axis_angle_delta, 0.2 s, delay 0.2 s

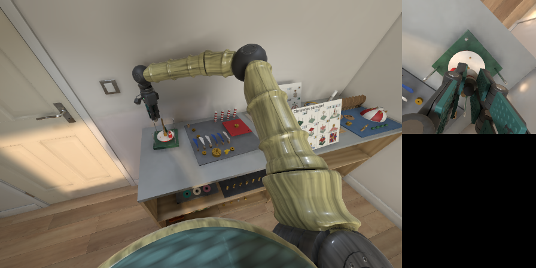R 845 -2 1033, -1 -1 -100, 94 34 -2, 17. Base. Head -21 42. Camera 128 -28 1489, 69 -26 -68, -35 -94 0

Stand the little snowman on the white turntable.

position: 0.0 0.7 -7.7; rotation: 0.36 -0.24 -0.90 0.8; gripper: 1.4
base: 0.0 0.0 0.0
